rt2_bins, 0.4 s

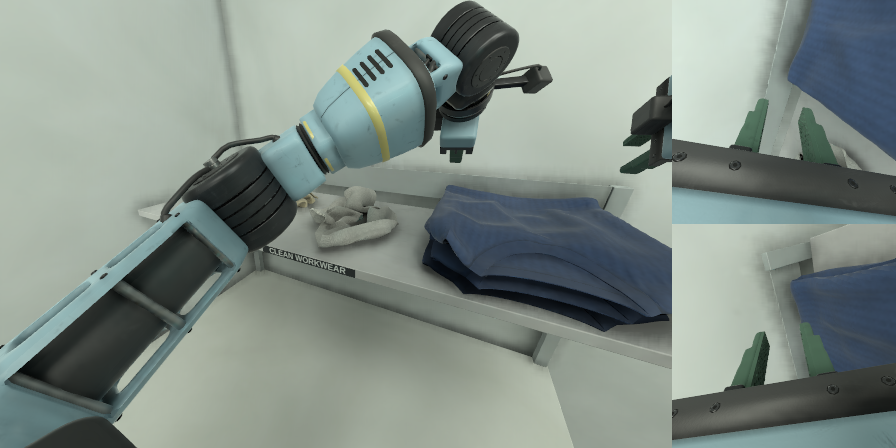R 681 -205 1399, 84 -2 -54, -54 1 -84, 35. L 672 41 1400, 82 -3 -57, -57 -3 -82, 35. Base. Head 26 23. Camera 138 40 1445, 83 40 -39, 44 -90 0

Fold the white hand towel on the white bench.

0 128 128 128 128 128 128 174 105 155 125 105 145 133 175 128 128 128 128 128
